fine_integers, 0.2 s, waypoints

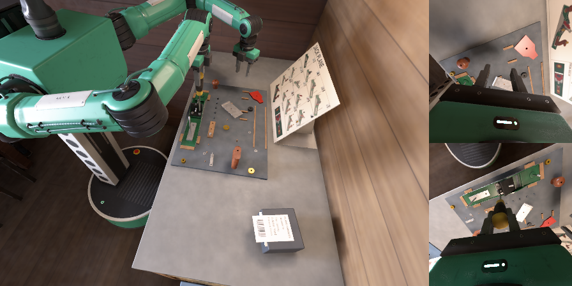R 452 185 226, 0 0 -100, 2 100 0, 28. L 585 424 144, 1 0 -100, 94 -35 1, 47. Base. Camera 694 -435 716, -15 57 -81, 95 31 4
45179,18507,22593,-252,-31394,-11,2846,58466,42370,14431,25819,17847,121,4671,0,0,0

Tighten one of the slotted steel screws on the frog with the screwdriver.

45154,18509,22457,-302,-31379,-1,20,58468,42376,14423,25820,17847,121,4671,-2,-1,-3
